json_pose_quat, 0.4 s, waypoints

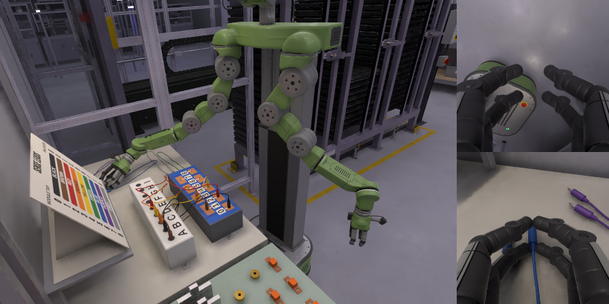R 692 -444 847, 89 16 -42, 18 -98 1, 0, tips 19 -7 146, 18 8 147, -18 10 146, -18 -11 147. L 4 489 670, 0 1 -100, 89 47 0, 24, tips 18 20 146, 18 -20 147, -18 -20 147, -18 20 147. Base. Camera 917 777 1586, -56 -67 -49, -75 66 -6
{"right": {"position": [0.692, -0.444, 0.847], "rotation": [0.046, -0.839, -0.078, -0.537], "gripper": 0.000, "thumb": [0.019, -0.007, 0.146], "index": [0.018, 0.008, 0.147], "middle": [-0.018, 0.010, 0.146], "ring": [-0.018, -0.011, 0.147]}, "left": {"position": [0.004, 0.489, 0.670], "rotation": [0.002, -0.517, -0.856, -0.003], "gripper": 0.024, "thumb": [0.018, 0.020, 0.146], "index": [0.018, -0.020, 0.147], "middle": [-0.018, -0.020, 0.147], "ring": [-0.018, 0.020, 0.147]}, "base": [0.000, 0.000, 0.000]}

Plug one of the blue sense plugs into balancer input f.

{"right": {"position": [0.693, -0.445, 0.846], "rotation": [0.045, -0.839, -0.077, -0.537], "thumb": [0.019, -0.003, 0.145], "index": [0.018, 0.002, 0.144], "middle": [-0.018, 0.006, 0.145], "ring": [-0.018, -0.005, 0.145]}, "left": {"rotation": [0.003, -0.517, -0.856, -0.003], "gripper": 0.023, "ring": [-0.018, 0.019, 0.147]}}
